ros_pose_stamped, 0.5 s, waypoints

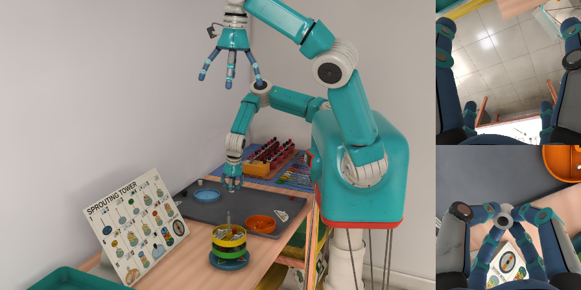R 428 -239 168, 8 -19 -98, 14 97 -18, 17, tips 0 -21 123, 12 0 122, 0 9 121, -14 0 123. L 395 334 716, 9 0 -100, 0 -100 0, 126, tips 0 73 123, 73 0 123, 0 -73 123, -73 0 123. Base. Camera 327 1466 916, 9 -95 -31, -100 -8 -2
right_pose: {position: {x: 0.4278, y: -0.2391, z: 0.1676}, orientation: {x: 0.066, y: 0.992, z: -0.094, w: 0.044}}
right_gripper: {position: 0.0168}
right_thumb: {thumb_x: 0.0000, thumb_y: -0.0209, thumb_z: 0.1229}
right_index: {index_x: 0.0120, index_y: 0.0000, index_z: 0.1222}
right_middle: {middle_x: 0.0000, middle_y: 0.0094, middle_z: 0.1209}
right_ring: {ring_x: -0.0139, ring_y: 0.0000, ring_z: 0.1226}
left_pose: {position: {x: 0.3947, y: 0.3340, z: 0.7159}, orientation: {x: -0.999, y: 0.000, z: -0.046, w: 0.000}}
left_gripper: {position: 0.1261}
left_thumb: {thumb_x: 0.0000, thumb_y: 0.0727, thumb_z: 0.1231}
left_index: {index_x: 0.0728, index_y: 0.0000, index_z: 0.1231}
left_middle: {middle_x: 0.0000, middle_y: -0.0728, middle_z: 0.1231}
left_ring: {ring_x: -0.0728, ring_y: 0.0000, ring_z: 0.1231}
base: {forward: 0.0000, left: 0.0000, turn_left: 0.000}

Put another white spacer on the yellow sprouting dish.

right_pose: {position: {x: 0.4247, y: -0.0503, z: 0.2233}, orientation: {x: 0.062, y: 0.993, z: -0.095, w: 0.032}}
right_gripper: {position: 0.0018}
right_thumb: {thumb_x: 0.0000, thumb_y: -0.0097, thumb_z: 0.1181}
right_index: {index_x: -0.0020, index_y: -0.0020, index_z: 0.1142}
right_middle: {middle_x: -0.0010, middle_y: 0.0014, middle_z: 0.1169}
right_ring: {ring_x: 0.0022, ring_y: -0.0020, ring_z: 0.1126}
left_pose: {position: {x: 0.3945, y: 0.3340, z: 0.7159}, orientation: {x: -0.999, y: 0.000, z: -0.046, w: 0.000}}
base: {forward: 0.0001, left: 0.0000, turn_left: 0.000}
